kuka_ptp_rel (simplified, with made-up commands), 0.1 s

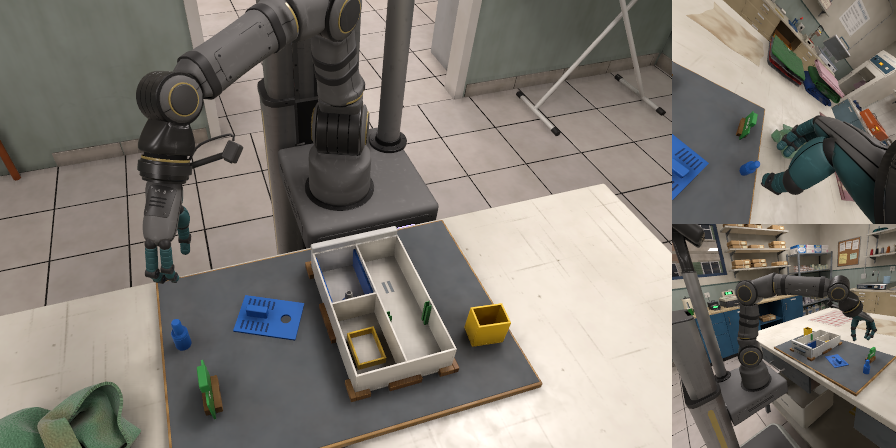R joints 24 4 -31 94 22 51 -35, 373 -330 1036, -1 1 -100, 88 -48 -1, 35, tips 13 15 105, 18 63 106, 3 63 105. Torso joints 452. Base. Camera 878 -263 1592, -66 21 -72, 29 96 1

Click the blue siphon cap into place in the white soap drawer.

PTP_REL {A1 -0.78, A2 2.05, A3 -0.26, A4 0.97, A5 -1.00, A6 -3.39, A7 3.99}
GRIP(32.9)
SET_thumb({thumb_x 0.0, thumb_y -1.0, thumb_z 0.0})
